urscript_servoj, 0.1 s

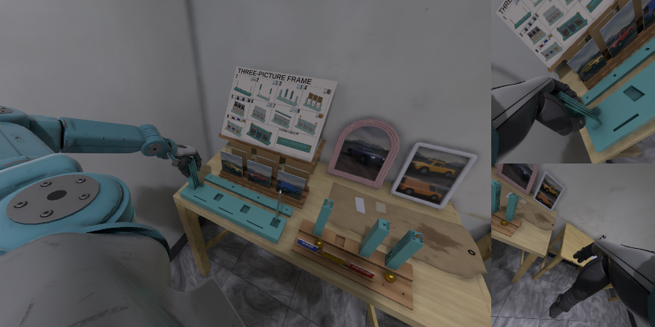R joints 63 90 -46 139 69 -73 53, 395 -334 283, 0 0 -100, 100 0 0, 96, tips 15 -12 123, 21 106 124, 4 106 125. L joints 87 112 -110 103 65 -26 32, 313 625 112, 1 1 -100, -92 -40 -2, 30, tips 16 -27 123, 27 -72 125, 5 -72 124. Torso joints 317. Base. Head 51 39. Camera 118 66 605, 49 60 -63, 77 -64 0
servoj([1.0992, 1.5656, -0.8048, 2.4304, 1.2014, -1.2752, 0.9176]) # right
rq_move(0) # right
set_thumb([0.015, -0.012, 0.123]) # right
set_index([0.021, 0.106, 0.124]) # right
set_middle([0.004, 0.106, 0.125]) # right
servoj([1.5171, 1.9532, -1.9215, 1.7993, 1.1301, -0.4456, 0.5537]) # left
rq_move(176) # left
set_thumb([0.016, -0.027, 0.123]) # left
set_index([0.027, -0.072, 0.125]) # left
set_middle([0.005, -0.072, 0.124]) # left
set_torso([0.317])
set_base([0.000, 0.000, 0.0000])
set_head([0.8826, 0.6876])

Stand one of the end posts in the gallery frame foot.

servoj([1.0994, 1.5666, -0.8045, 2.4309, 1.2020, -1.2747, 0.9175]) # right
servoj([1.5178, 1.9517, -1.9236, 1.7989, 1.1281, -0.4445, 0.5563]) # left
rq_move(120) # left
set_thumb([0.013, -0.012, 0.123]) # left
set_index([0.028, -0.080, 0.125]) # left
set_middle([0.005, -0.080, 0.123]) # left
set_base([0.000, 0.000, -0.0001])
